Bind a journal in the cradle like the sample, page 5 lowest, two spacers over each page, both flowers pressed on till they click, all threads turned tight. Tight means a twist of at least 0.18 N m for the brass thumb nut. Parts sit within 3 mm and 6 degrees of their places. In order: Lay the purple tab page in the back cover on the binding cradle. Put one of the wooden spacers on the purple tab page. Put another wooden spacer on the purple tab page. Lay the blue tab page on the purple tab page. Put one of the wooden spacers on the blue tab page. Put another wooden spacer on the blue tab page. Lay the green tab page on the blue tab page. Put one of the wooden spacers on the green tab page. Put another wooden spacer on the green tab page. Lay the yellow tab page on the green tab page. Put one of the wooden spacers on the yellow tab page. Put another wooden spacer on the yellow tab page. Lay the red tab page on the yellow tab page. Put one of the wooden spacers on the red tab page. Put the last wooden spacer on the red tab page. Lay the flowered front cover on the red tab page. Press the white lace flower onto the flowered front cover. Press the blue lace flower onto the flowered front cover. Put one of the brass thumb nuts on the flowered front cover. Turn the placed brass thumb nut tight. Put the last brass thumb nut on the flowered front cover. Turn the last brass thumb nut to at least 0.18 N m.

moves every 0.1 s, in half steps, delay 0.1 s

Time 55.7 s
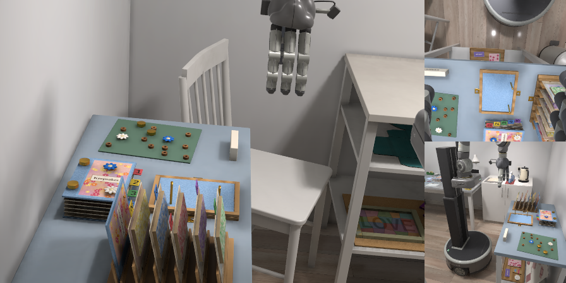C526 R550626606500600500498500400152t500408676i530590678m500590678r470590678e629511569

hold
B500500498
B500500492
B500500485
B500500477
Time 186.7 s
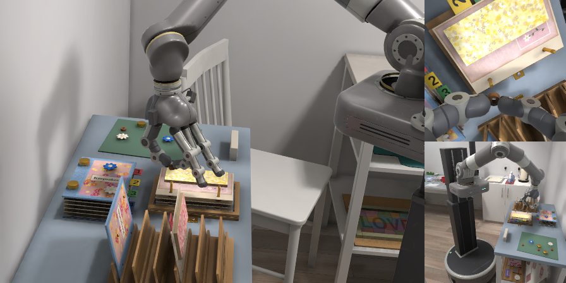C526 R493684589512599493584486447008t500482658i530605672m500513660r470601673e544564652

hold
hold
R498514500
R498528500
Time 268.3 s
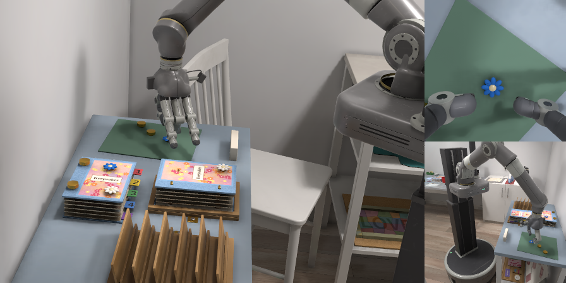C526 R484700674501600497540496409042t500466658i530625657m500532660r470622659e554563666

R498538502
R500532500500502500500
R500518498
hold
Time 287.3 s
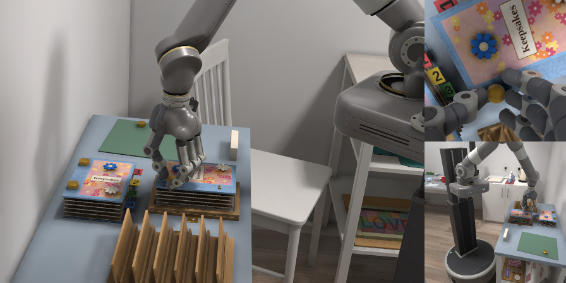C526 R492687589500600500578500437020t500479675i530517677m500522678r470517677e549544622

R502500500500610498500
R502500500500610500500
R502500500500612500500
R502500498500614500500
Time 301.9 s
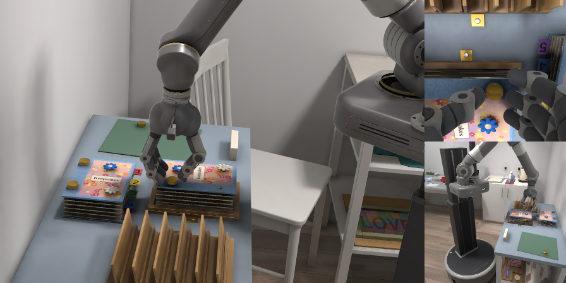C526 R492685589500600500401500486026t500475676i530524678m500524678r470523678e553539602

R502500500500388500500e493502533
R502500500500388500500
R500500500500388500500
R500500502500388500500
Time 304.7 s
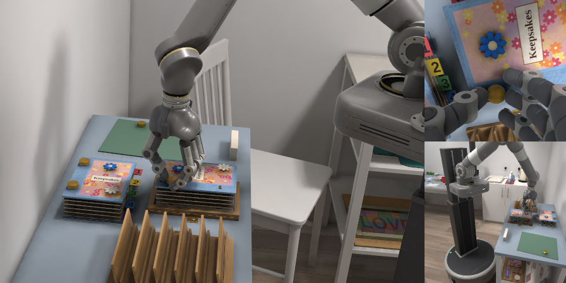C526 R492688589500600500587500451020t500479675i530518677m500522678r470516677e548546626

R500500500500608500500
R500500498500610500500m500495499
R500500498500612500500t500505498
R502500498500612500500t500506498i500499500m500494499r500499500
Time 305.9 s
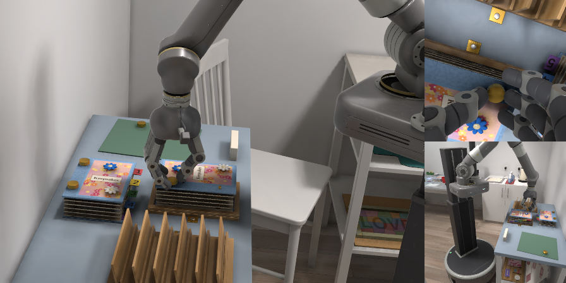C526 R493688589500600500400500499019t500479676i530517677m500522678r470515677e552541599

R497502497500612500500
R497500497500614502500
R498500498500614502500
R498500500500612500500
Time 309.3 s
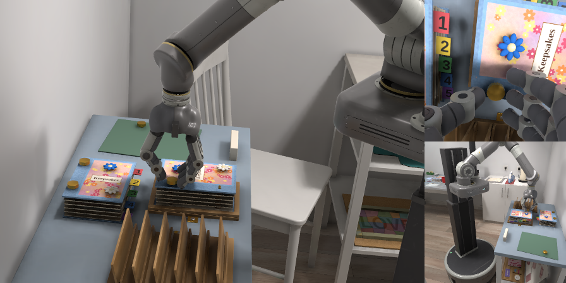C526 R492686589500600500598500518026t500475676i530522678m500524679r470522678e560550563

R500496500498386500500
R500498500498386500500
R500498500500388500500
R500498500500388500500
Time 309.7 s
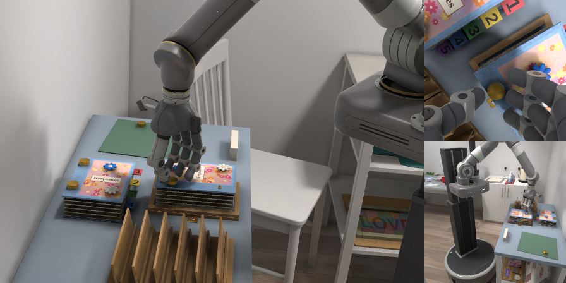C526 R492686589500600500539500592026t500475676i530523678m500524679r470523678e557543577

R500500500500386500500
R500500500500386500500
R502500500498388500500
R500500500498388500500
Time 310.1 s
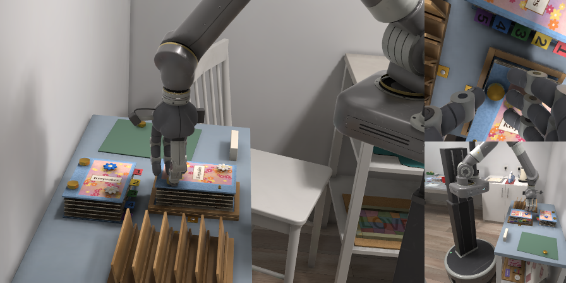C526 R492686589500600500453500589026t500475676i530523678m500524679r470523678e555540588

R500500502500388500500e491496539
R500500500500388500500
R502500498500386500500
R502500502500386500500
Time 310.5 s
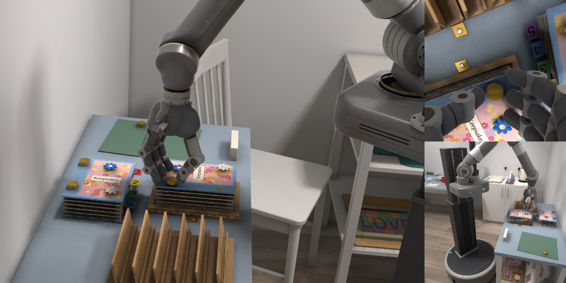C526 R492686589500600500405500531026t500475676i530523678m500524679r470523678e554539595

R500498502500388498500
R500498500500388498500
R500500500498388500500
R502502500498388500500
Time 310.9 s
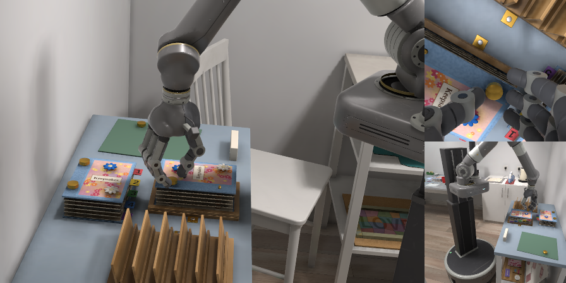C526 R492685589500600500422500437026t500475676i530523678m500524679r470523678e552540608

R500500500500388500500
R500500500500388500500
R500500500500386500500
R500500502500386500500
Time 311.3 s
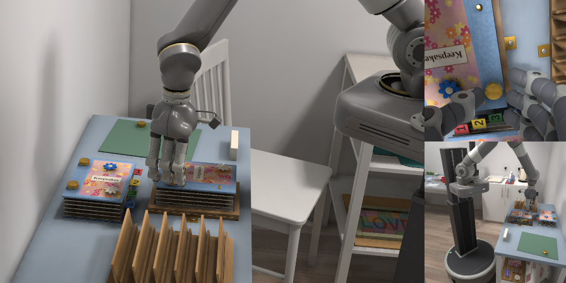C526 R492685589500600500498500400026t500475676i530523678m500524679r470523678e550541617

R500500500500390500500e495510532
R500500500500392500500
R502502500500392500500
R502504500500394500500
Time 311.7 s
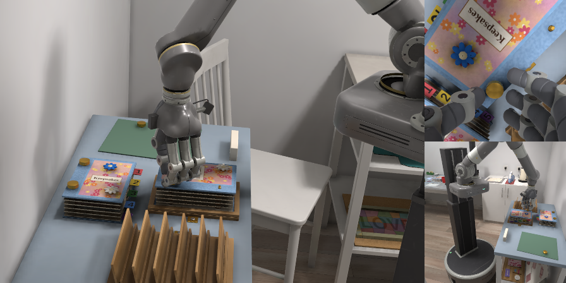C526 R492685589500600500567500426026t500475676i530523678m500524679r470523678e549543623

R500508500500392500500
R500508500500392498500e485538566
R500508500500404500500e483552584
R497506503498426500500e491538558
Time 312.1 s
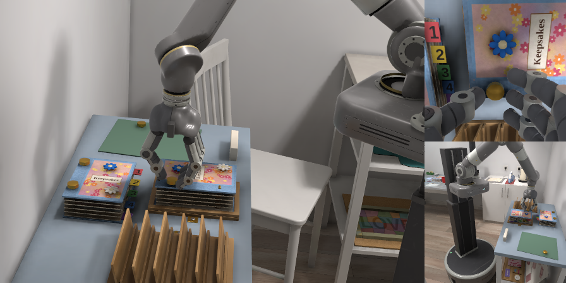C526 R492687589500600501599500510026t500475676i530523678m500524679r470523678e546552638

R500506500498454500500t500505500i500495500m500494499r500495500
R501502496500480500500
Rm500499499
Rt500501500i500501500m500499500r500501500
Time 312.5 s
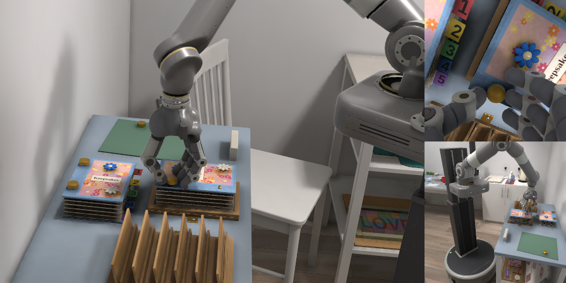C526 R492688589500600500592500539021t500478676i530520678m500522678r470519678e546554641

Rt500503499i500500499m500497499r500500499
Rt500505498i500499499m500495499r500499499
R500500500500514500500t500506497i500497499m500494498r500498499
R500500500500538500500t500507497m500493498r500497499
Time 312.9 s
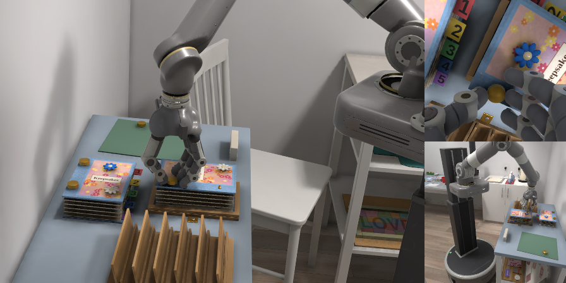C526 R492688589500600500593500537020t500479676i530519677m500522678r470519677e546554641

R502502500500564500500t500506498i500498500e503480470
R502502498500588500500r500498500e510456428
R502500498500604500500e511458421
R502500500500608500500
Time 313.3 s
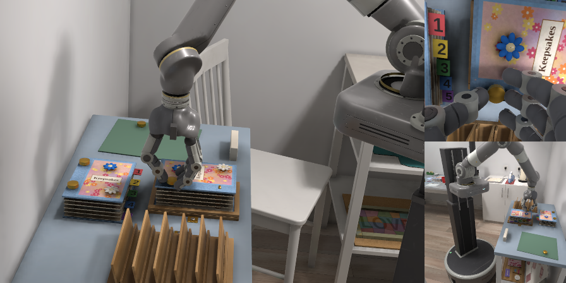C526 R492688589500600500598500483019t500480675i530517677m500522678r470516677e547547629

R502500502500608500500
R502500500500608500500i500499500
R502500500502610498500
R502500498500612498500t500506498
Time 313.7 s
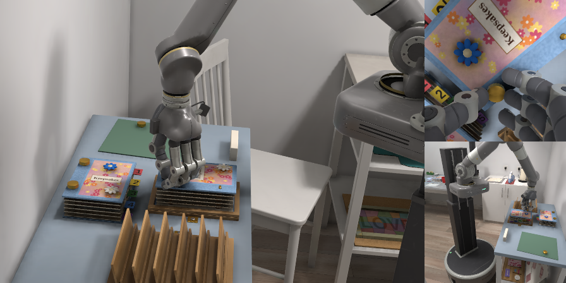C526 R492688589500600500552500415019t500479675i530516677m500521678r470516677e548544620

R502502498500612500500
R502500498500612500500
R502500498500612500500
R502502498500614500500
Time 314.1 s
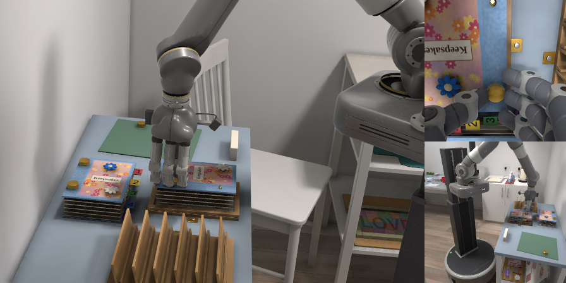C526 R492688589500600500468500405019t500479675i530516677m500521678r470516677e550542612

R501500496500614500500t500505499m500495499
R501500496500612500500i500501500e507496450
R499502496500612500500
R499502496500614500500m500496499
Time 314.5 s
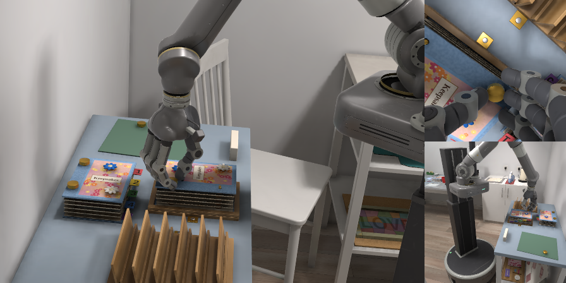C526 R492688589500600500407500464019t500479676i530516677m500521678r470516677e551541601

R499502496500614500500
R499502496500612500500
R497502497500612500500
R498502498500612500500
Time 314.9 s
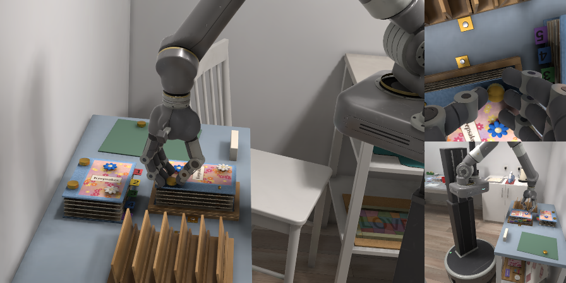C526 R492688589501600500408501539019t500479676i530517677m500521678r470516677e553541594

R498502498502614502500
R498502500502614500500
R498502500500612500500
R498502500500614500500
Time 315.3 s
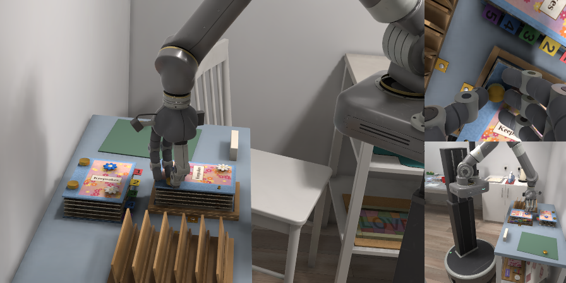C526 R492688589501600500483500598019t500479676i530517677m500522678r470516677e555543582

R500502500502614500500
R500502502502612500500i500499500m500494498
R500502502500612500500
R500502500500614500500
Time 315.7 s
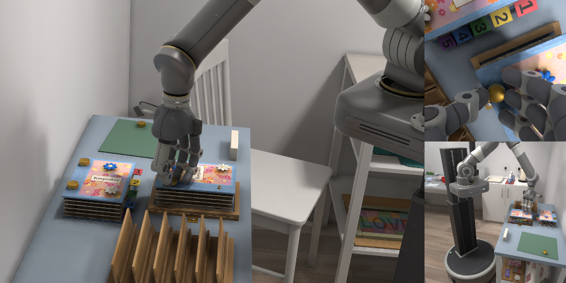C526 R492688589500600500556500583019t500480676i530517677m500522679r470516677e557546573

R502502500500614500500e513534439
R502504500500612498500
R502502500502604498500
R502502500502584500500
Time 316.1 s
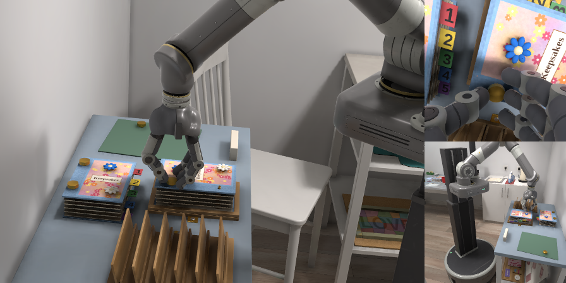C526 R492688589500600500600500499018t500480676i530516677m500522678r470516677e561554558

R502504500500558500500
R502504502500528500500
R502504502
R502504502500500498500
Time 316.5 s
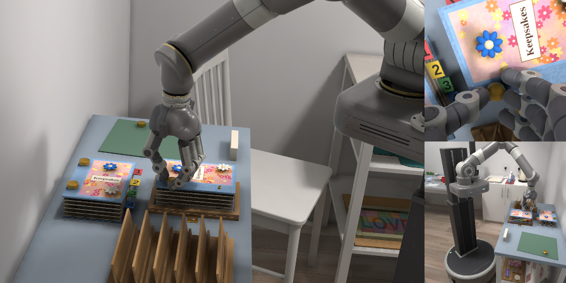C526 R492688589499600500593501463017t500481675i530516677m500521678r470516677e562557554

hold
hold
Rt500502499m500497499
Rt500501500m500499500
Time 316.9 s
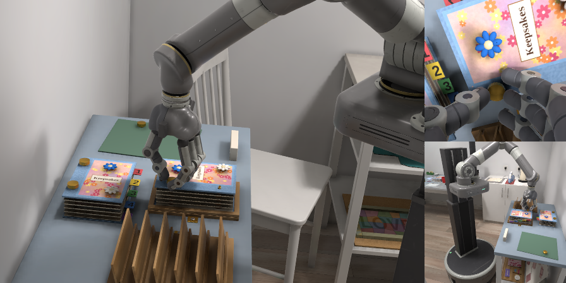C526 R492688589500600500593500463016t500481675i530516677m500521678r470516677e561557554

Rt500499500i500501500m500501500r500501500
Rt500497500i500503500m500502500r500503500
Rt500496500i500504500m500503500r500504500
Rt500493500i500507500m500505500r500506500
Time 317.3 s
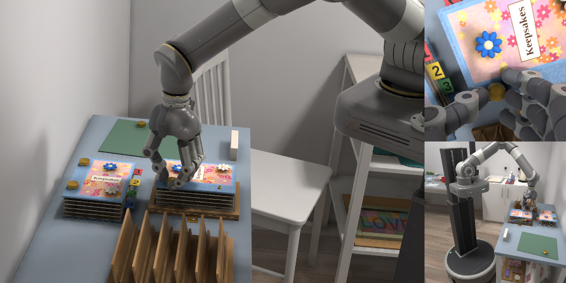C526 R492688589500600500593500463021t500479675i530518677m500523678r470518677e561557554

Rt500492501i500507501m500506500r500507501
R502500500m500502500
Ri500504501r500504501
Rt500499500
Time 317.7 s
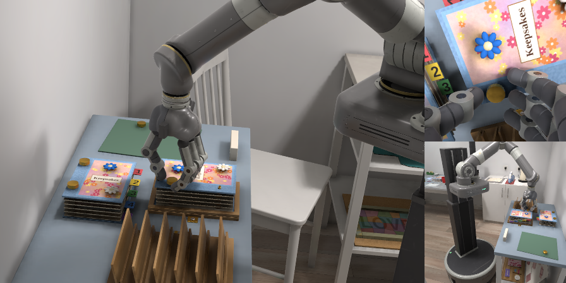C526 R492688589500600500593500463032t500472676i530524678m500527678r470524678e561557554

R500498500500492500500m500499500
R500496502497472495500
R498492502498446491500
R498492502499418494500
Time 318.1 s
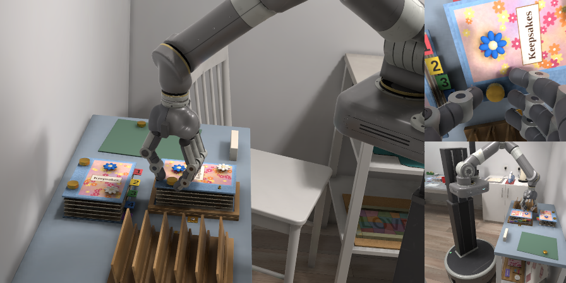C526 R492687589503600500599496485031t500472676i530526678m500526678r470525678e559556558

R498492498500398498500
R500492498500390500500
R500494498500390500500
R500498498500392500500
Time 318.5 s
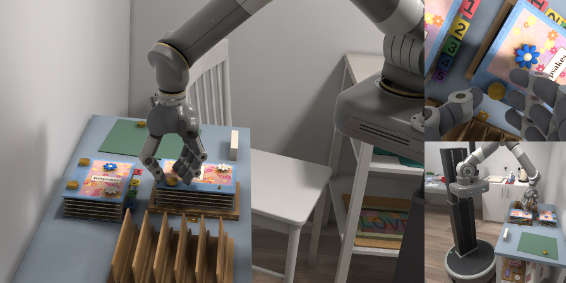C526 R492686589504600503584496554031t500472676i530526678m500526678r470525678e559551564

R502500498500392500500
R502500498500390500500
R502498498498390500500
R502498498498392500500
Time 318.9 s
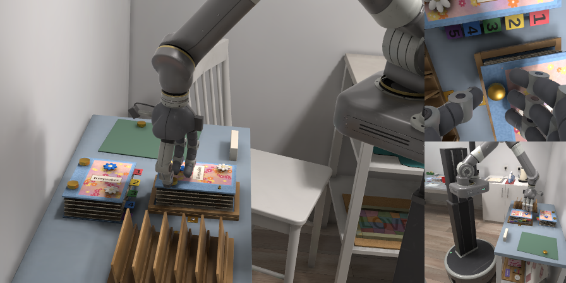C526 R492686588500600504504496600031t500472676i530526678m500526678r470525678e558543577

R504500501500392500500
R504500501500392500500
R502500500500392500500
R502500502500390500500
